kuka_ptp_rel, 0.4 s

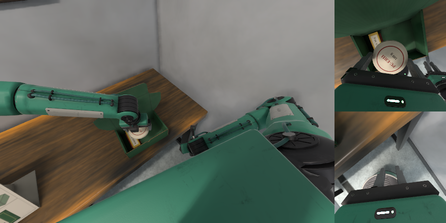R joints 42 60 -100 136 12 -79 103, 325 -253 749, 36 -8 -93, -21 -98 0, 31. L joints 99 14 -114 116 77 -67 87, 454 -23 922, 17 -5 -98, -31 -95 -1, 101. Torso joints 661. Base. Head -24 52. Camera 123 -32 1445, 56 -25 -79, -40 -91 0

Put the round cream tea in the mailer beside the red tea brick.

R: PTP_REL {A1 0.01, A2 -0.13, A3 0.01, A4 0.04, A5 0.01, A6 -0.21, A7 0.03}
L: PTP_REL {A1 -1.71, A2 -6.61, A3 0.86, A4 -7.01, A5 1.38, A6 0.94, A7 -6.01}
L: GRIP(91.7)
